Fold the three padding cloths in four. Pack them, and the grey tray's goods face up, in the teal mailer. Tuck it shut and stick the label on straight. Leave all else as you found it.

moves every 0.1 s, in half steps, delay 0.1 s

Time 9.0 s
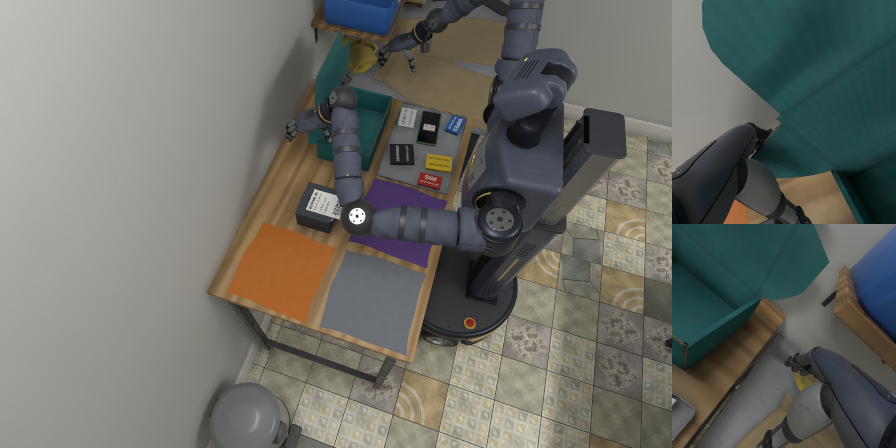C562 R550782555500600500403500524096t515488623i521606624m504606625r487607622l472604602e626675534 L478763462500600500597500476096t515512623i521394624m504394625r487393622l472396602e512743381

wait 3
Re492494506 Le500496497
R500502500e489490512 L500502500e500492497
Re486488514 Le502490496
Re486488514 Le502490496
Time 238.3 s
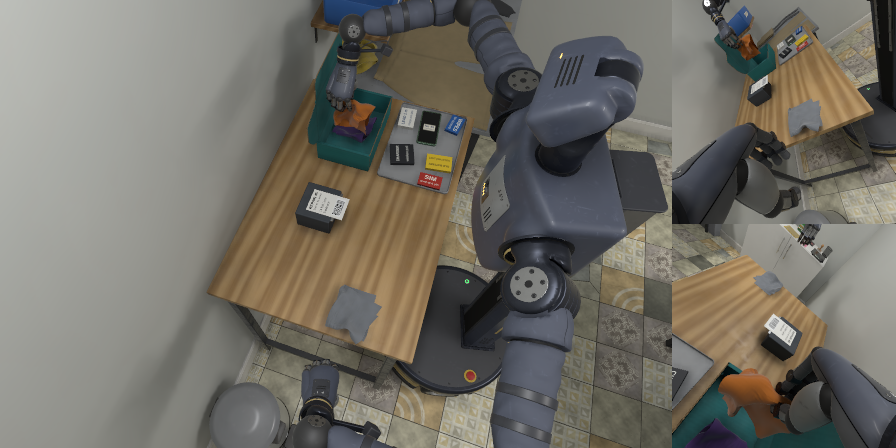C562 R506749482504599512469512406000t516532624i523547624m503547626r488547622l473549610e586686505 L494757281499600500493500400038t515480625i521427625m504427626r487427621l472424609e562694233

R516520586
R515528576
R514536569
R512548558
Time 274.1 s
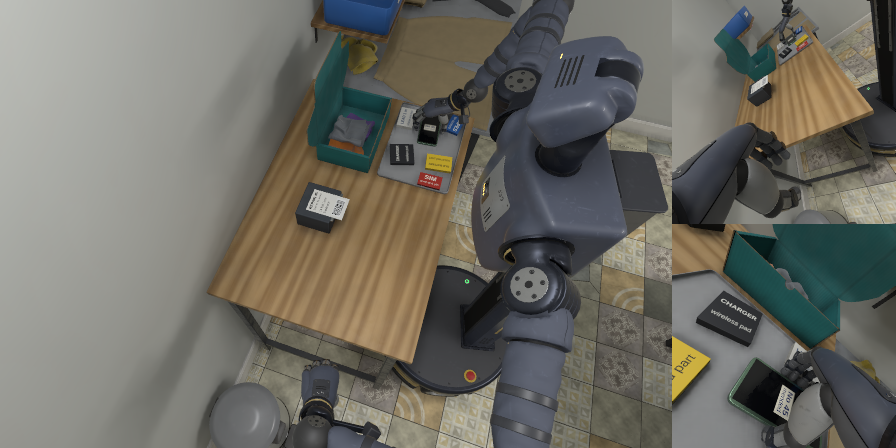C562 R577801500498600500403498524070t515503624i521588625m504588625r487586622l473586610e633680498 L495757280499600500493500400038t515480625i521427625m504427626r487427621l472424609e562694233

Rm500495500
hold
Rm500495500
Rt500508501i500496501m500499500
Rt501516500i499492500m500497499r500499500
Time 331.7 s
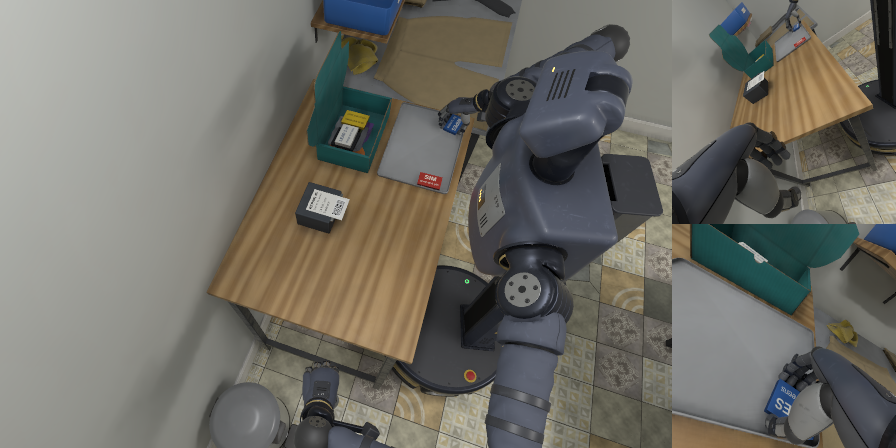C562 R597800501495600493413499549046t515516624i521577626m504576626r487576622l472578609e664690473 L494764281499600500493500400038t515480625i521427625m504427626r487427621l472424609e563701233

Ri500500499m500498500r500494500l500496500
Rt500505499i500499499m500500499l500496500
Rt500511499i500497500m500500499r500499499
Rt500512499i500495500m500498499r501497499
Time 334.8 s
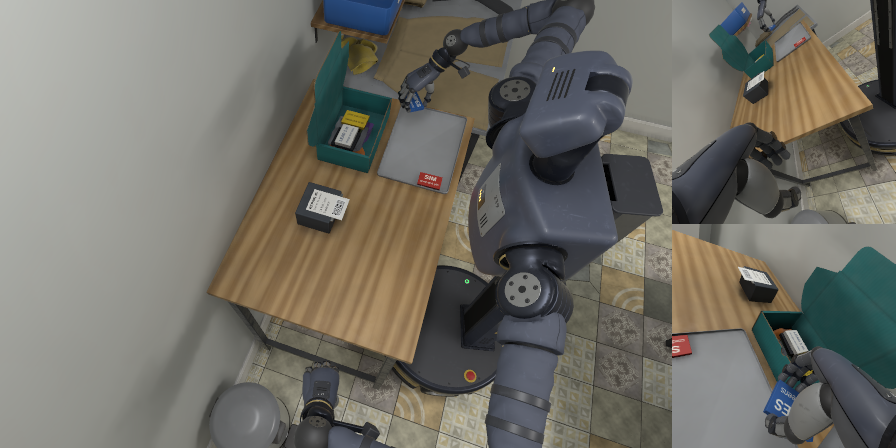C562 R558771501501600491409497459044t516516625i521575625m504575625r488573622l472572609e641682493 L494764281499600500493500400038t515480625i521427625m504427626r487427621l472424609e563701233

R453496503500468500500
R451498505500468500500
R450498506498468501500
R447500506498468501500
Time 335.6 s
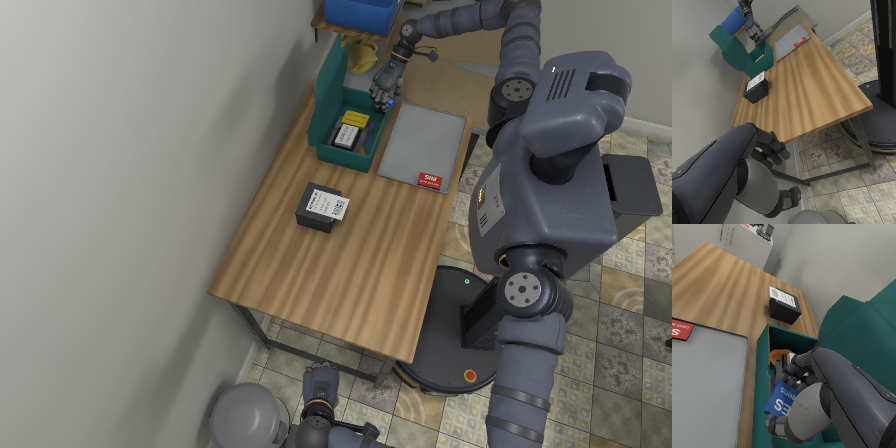C562 R537772503504600491436496423044t516516625i521575625m504575625r488573622l472572609e613690505 L494764281499600500493500400038t515480625i521427625m504427626r487427621l472424609e563701233

R441508508498470501500
R447510508498470501500
R454512508500470500500
R458518506500470500500
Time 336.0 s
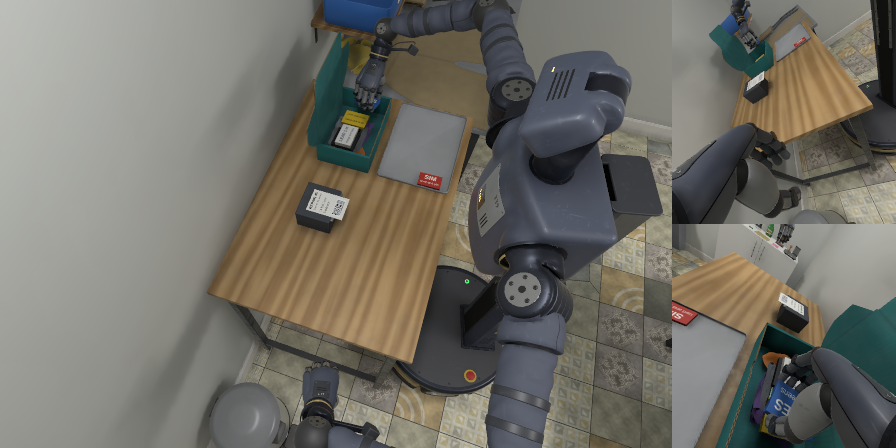C562 R525774505505599491455495411044t516516625i521575625m504575625r488573622l472572609e595694506 L494764281499600500493500400038t515480625i521427625m504427626r487427621l472424609e563701233

R464540507498478501500
R470564507496486501500
R481572506496492501500
R493566504498494501500
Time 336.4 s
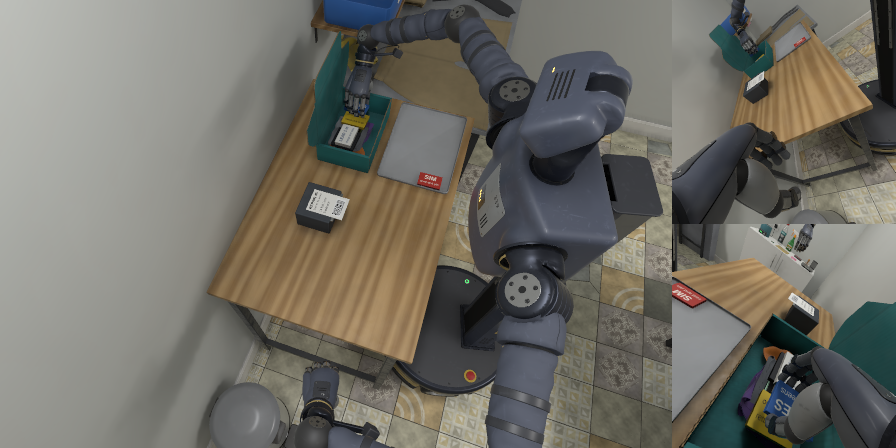C562 R518785506506599489467492406044t516516625i521575625m504575625r488573622l472572609e579701503 L494764281499600500493500400038t515480625i521427625m504427626r487427621l472424609e563701233

R500550503
R502534499e492532494
R502516499e499520498
hold
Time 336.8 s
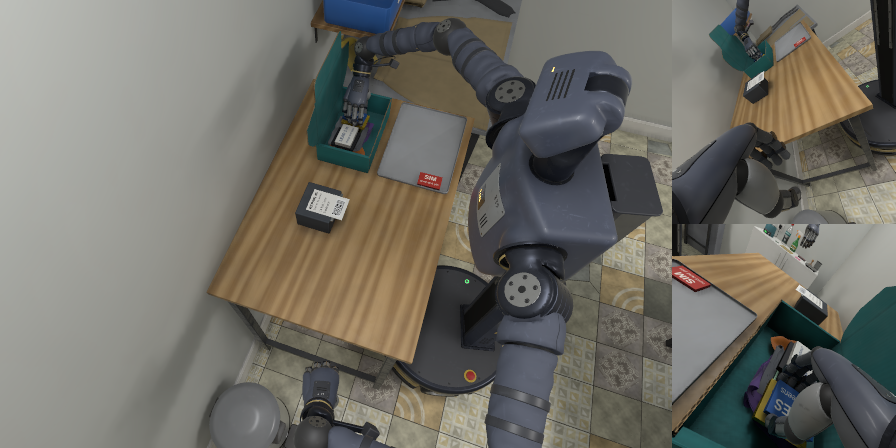C562 R519794507506599489468492406044t516516625i521575625m504575625r488573622l472572609e576707501 L495764281499600500493500400038t515480625i521427625m504427626r487427621l472424609e563701233

hold
R500500500
R500500500498500501500
R500504500
R500508500
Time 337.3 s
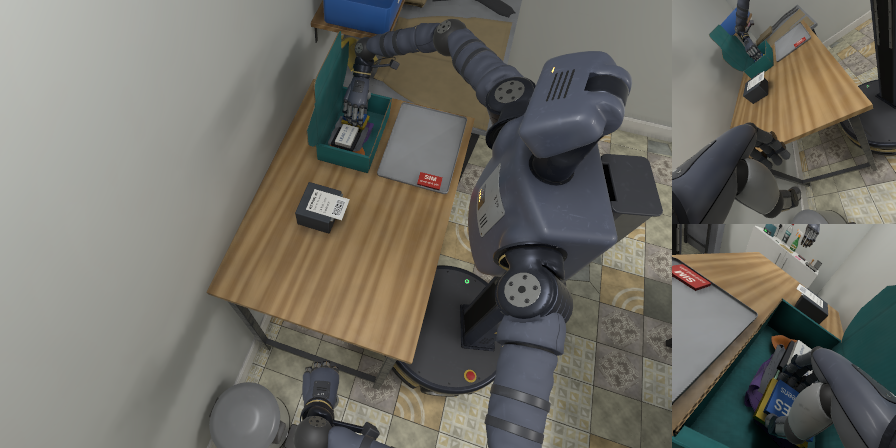C562 R518794507505599489468491406044t516516625i521575625m504575625r488573622l472572609e575707501 L494764281499600500493500400038t515480625i521427625m504427626r487427621l472424609e563701233

R500508500
R500508500
Re502510499
R502508499
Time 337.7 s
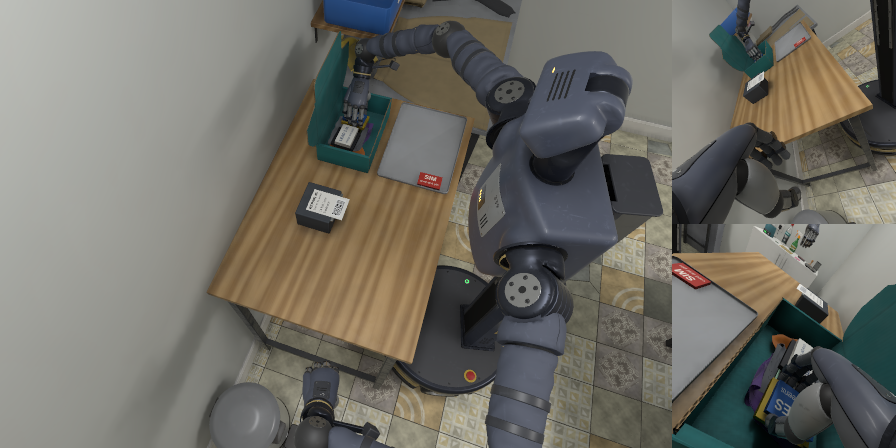C562 R518794507505599489468491406044t516516625i521575625m504574625r488573622l472572609e575709500 L495764281499600500493500400038t515480625i521427625m504427626r487427621l472424609e563701233

hold
hold
hold
hold
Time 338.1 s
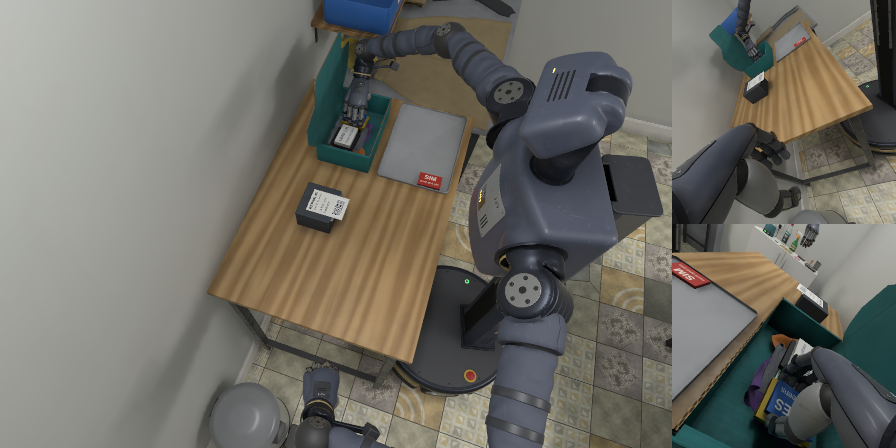C562 R518795506505599489468491406044t516516624i521575625m504575625r488573622l472572609e575709500 L495764280499600500493500400038t515480625i521427625m504427626r487427621l472424609e563701233

hold
R500502503500500500500
hold
R500502500
hold
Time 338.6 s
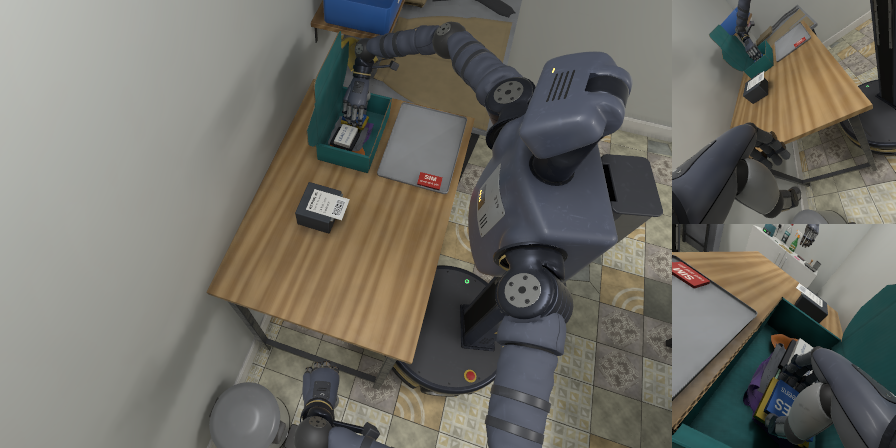C562 R518794507505599489468491406044t516516624i521575625m504575625r488573622l472572609e575709500 L495764281499600500493500400038t515480625i521427625m504427626r487427621l472424609e563701233

hold
hold
R500500500
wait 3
Rt500506500i500496500m500498500r500499500
Rt500501500i500499500m500499500r500499500
Rt500499500i500501500m500501500r500501500l500501500
Rt500498500i500503500m500503500r500503500l500503500
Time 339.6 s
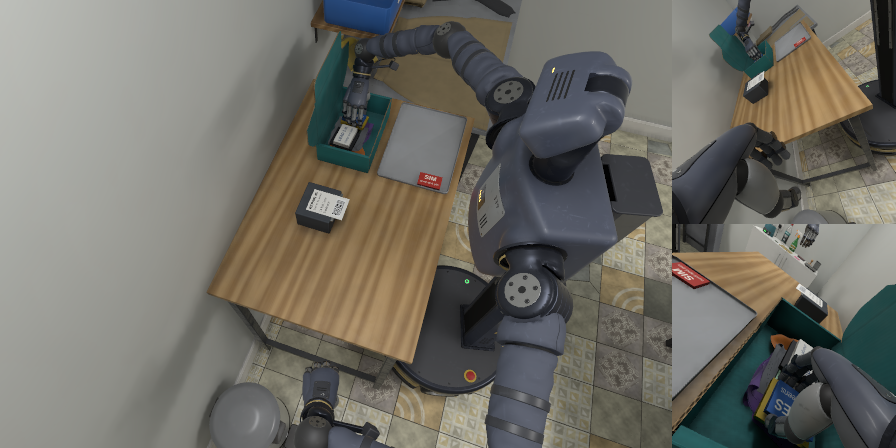C562 R518794507505599489468491406045t516515625i521576625m504575625r488574622l472572609e575709500 L494764281499600500493500400038t515480625i521427625m504427626r487427621l472424609e563701233

Rt500497500i500504500m500504500r500504500l500505500
Rt500497500m500504500r500504500
Rt500497500
Rr500501500
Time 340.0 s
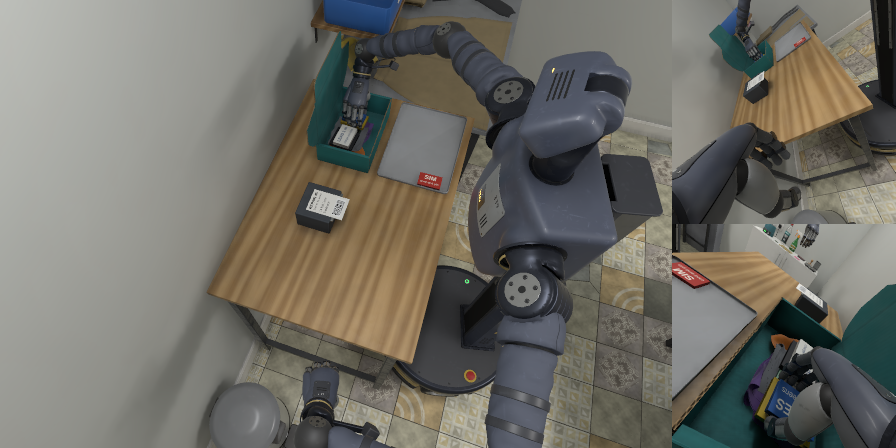C562 R518794507505599489468491406053t515512625i521580625m504579625r488578622l472576609e576709500 L494764281499600500493500400038t515480625i521427625m504427626r487427621l472424609e563701233

hold
hold
hold
Rt500501500r500503500l500506500
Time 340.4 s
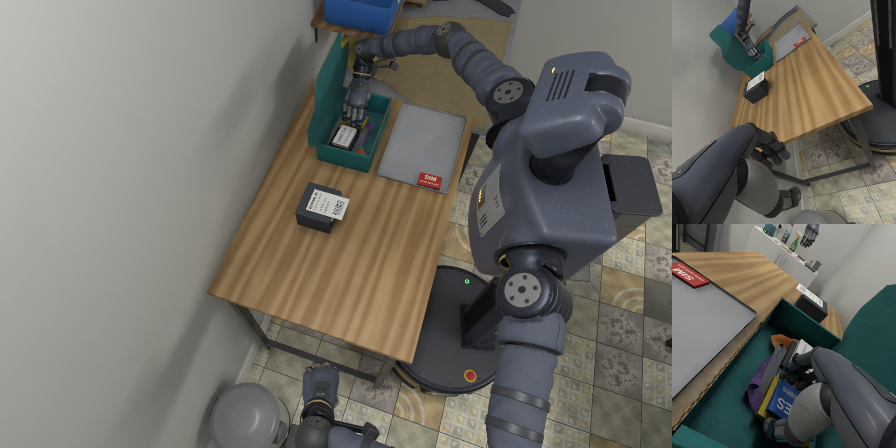C562 R518794507505599489468491406054t515511625i521580625m504580625r488578622l472577609e575709500 L494764281499600500493500400038t515480625i521427625m504427626r487427621l472424609e563701233

Ri500501500m500501500
Rl500505500
hold
hold
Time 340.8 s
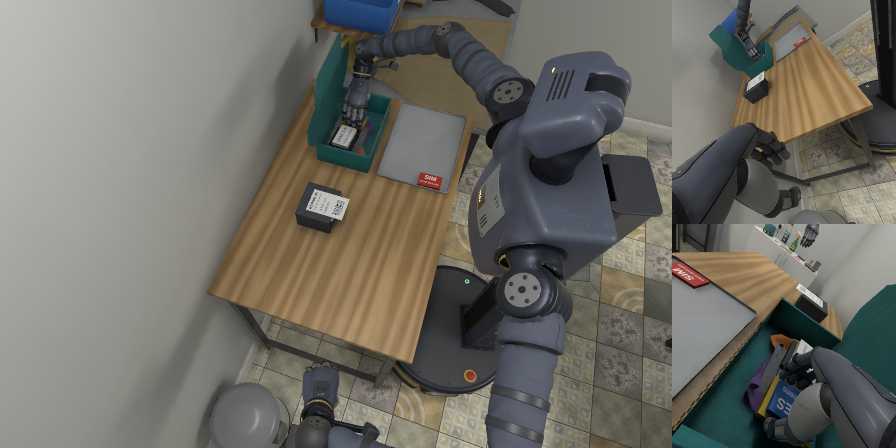C562 R518794507505599489468491406054t515512625i521581625m504581625r488581622l472583609e575709500 L494764281499600500493500400038t515480625i521427625m504427626r487427621l472424609e563701233

hold
R500498500 L500498500
R500486500e500486500 L500488500e498488501
R500470500e500470500 L500470500e498470501
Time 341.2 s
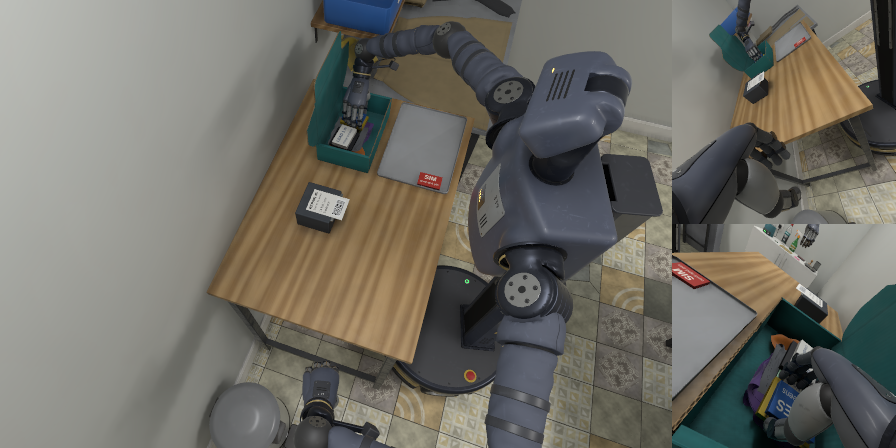C562 R518792507505599489468491406054t515512625i521581625m504581625r488581622l472583609e576708501 L494762281499600500493500400038t515480625i521427625m504427626r487427621l472424609e563701233

R501456502e501458502 L502456499e498458501
R503454500e504456502 L502452499e500458500
R502458499e501458502 L500458500e498460501
R500470500e496466498 L501470502e498464501
